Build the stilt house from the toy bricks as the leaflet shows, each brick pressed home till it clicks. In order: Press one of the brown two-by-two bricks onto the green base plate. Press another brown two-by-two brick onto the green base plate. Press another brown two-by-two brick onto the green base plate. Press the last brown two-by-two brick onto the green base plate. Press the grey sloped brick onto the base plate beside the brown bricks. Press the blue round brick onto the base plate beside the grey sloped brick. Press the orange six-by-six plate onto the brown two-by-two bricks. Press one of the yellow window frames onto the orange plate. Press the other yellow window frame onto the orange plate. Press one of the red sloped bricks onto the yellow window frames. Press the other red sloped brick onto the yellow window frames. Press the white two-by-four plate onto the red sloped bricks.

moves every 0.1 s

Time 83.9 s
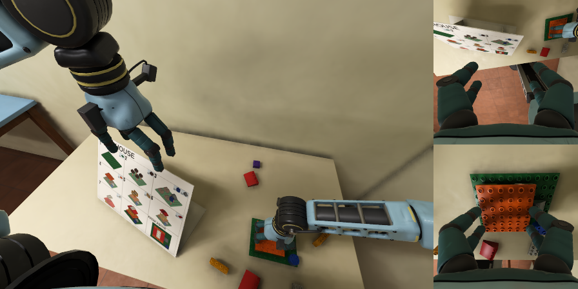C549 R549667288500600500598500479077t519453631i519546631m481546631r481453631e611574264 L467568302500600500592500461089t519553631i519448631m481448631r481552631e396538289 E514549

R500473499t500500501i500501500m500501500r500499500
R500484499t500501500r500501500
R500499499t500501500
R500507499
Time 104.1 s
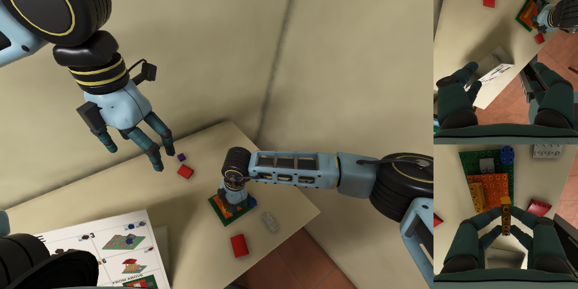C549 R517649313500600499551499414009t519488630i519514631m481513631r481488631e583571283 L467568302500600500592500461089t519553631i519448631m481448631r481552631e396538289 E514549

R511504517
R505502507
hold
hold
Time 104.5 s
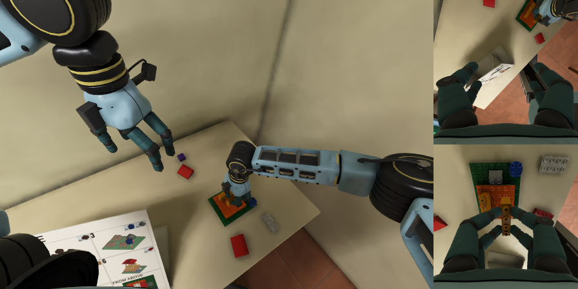C549 R519650317500600500554500416009t519488630i519514631m481513631r481488631e583571283 L467568302500600500592500461089t519553631i519448631m481448631r481552631e397538289 E514549

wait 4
R500500498
hold
hold
R500510499499500500500
R500520499
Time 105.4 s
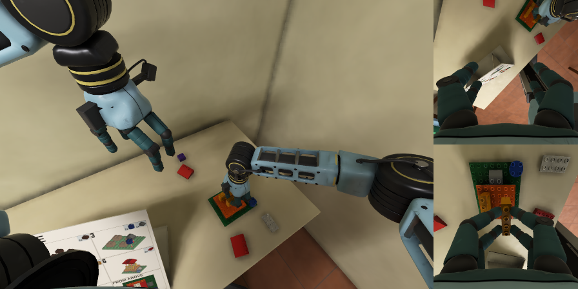C549 R519652317500600500554500416009t519488630i519514631m481513631r481488631e583571283 L467568302500600500592500461089t519553631i519448631m481448631r481552631e397538289 E514549

R500528499498500499500
R500530499
R500524499
R500516499
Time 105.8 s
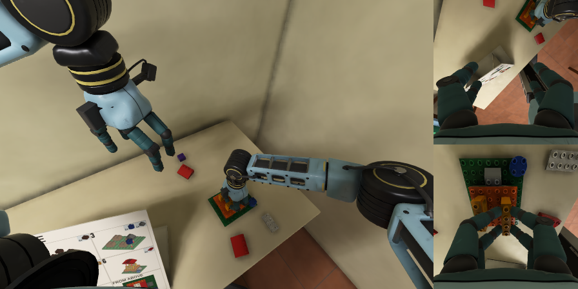C549 R519661317501600498554498416009t519488630i519514631m481513631r481488631e580576283 L467568302500600500592500461089t519553631i519448631m481448631r481552631e397538289 E514549

R501508499
R501505499
hold
hold
hold
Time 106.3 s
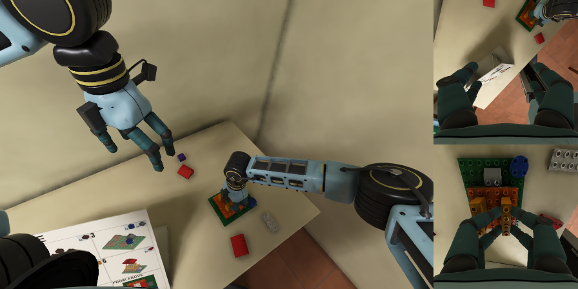C549 R519662318501600498554498416009t519488630i519514631m481513631r481488631e579577283 L467568302500600500592500461089t519553631i519448631m481448631r481552631e397538289 E514549

R500504498t500521489i500466478m500465478r500534478
R500506498t500523487i500463474m500462474r500537474
R500508498
R500509499r500537474
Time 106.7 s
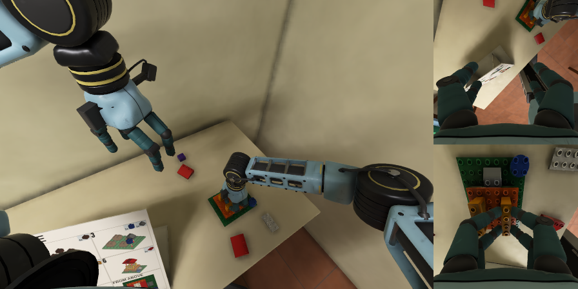C549 R518663318501600498554498416008t519488630i519513631m481513631r481488631e579578283 L467568302500600500592500461089t519553631i519448631m481448631r481552631e397538290 E514549

R500508499
R500508498
R500508498t500523486i500464475
hold
R500506498
R500503498
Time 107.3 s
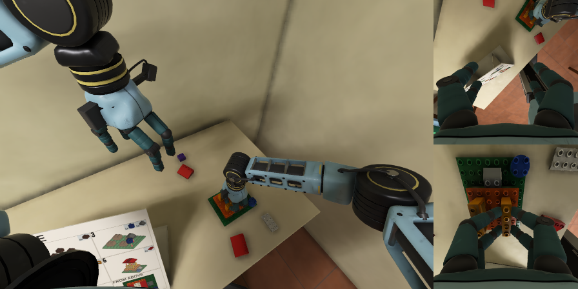C549 R518664318501600498554498416008t519489629i519513630m481513631r481488631e578578283 L467568302500600500592500461089t519553631i519448631m481448631r481552631e396538290 E514549

hold
hold
hold
R500501498t500518491i500471483m500470482r500529482
R500500498t500506498i500489496m500489496r500511496
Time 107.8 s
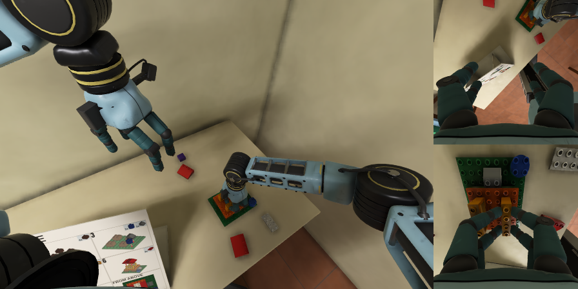C549 R518663318501600498554498416009t519488629i519513630m481513631r481488631e578578283 L467568302500600500592500461089t519553631i519448631m481448631r481552631e396538290 E514549

Rt500499500i500501500m500501500r500499500
R500499499t500497500i500503500m500503500r500497500
R500492498t500495500i500505500m500505500r500495500
R501482497t500481501i500517500m500518500r500481500
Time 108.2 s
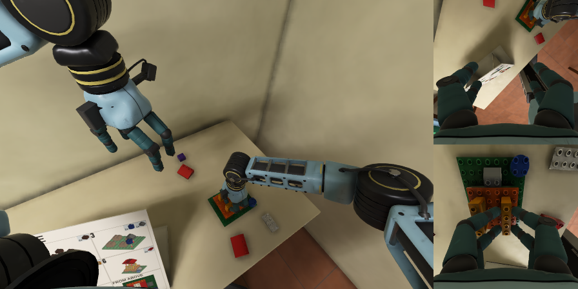C549 R518662317501600498554498416018t519484630i519518631m481518631r481484631e579578282 L467568302500600500592500461089t519553631i519448631m481448631r481552631e397538289 E514549

R502469491500503500500t500470501i500528500m500529499r500470499
R503462482500506500500t500472501i500528500m500528500r500470500e518478500
R505466465500510500500t500482500e524479497
R508476449501512500500r500490500
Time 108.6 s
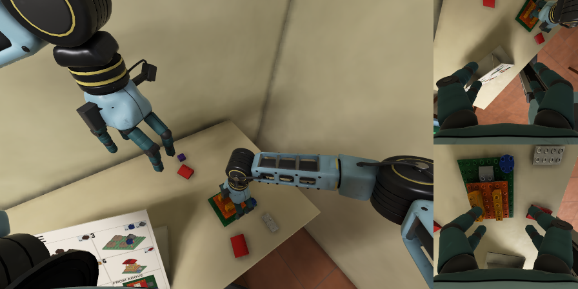C549 R519652311501600499548499412076t519453631i519546631m481546632r481454631e584572282 L467568302500600500592500461089t519553631i519448631m481448631r481552631e397538289 E514549

R510491437501514500500
R510504433500515500500
R509521439500515501500
R507535449500515501500
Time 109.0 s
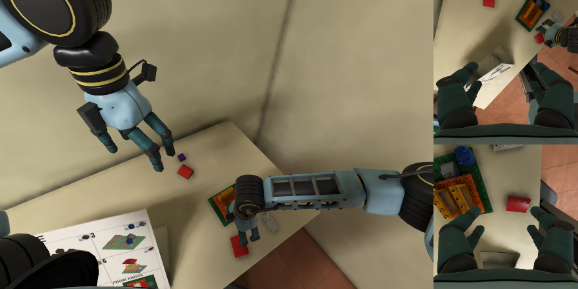C549 R522654292500600500533500406079t519452631i519548631m481548631r481452631e592572279 L467568302500600500592500461089t519553631i519448631m481448631r481552631e396538289 E514549

R504542465500513500500
R503540479500510500500
R501528489500506500500
hold
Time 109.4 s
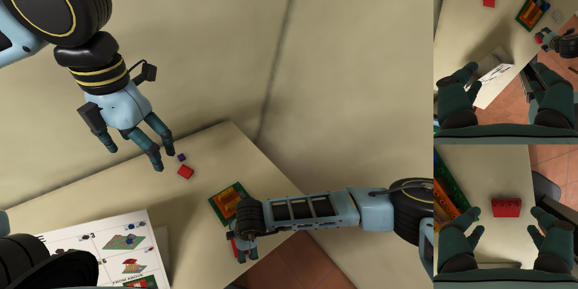C549 R523666285500600500523500403079t519452631i519548631m481548631r481452631e592580276 L467568302500600500592500461089t519553631i519448631m481448631r481552631e396538289 E514549

hold
hold
hold
R500509499t500501500i500499500
R500517499t500505500i500493500m500494500r500506500
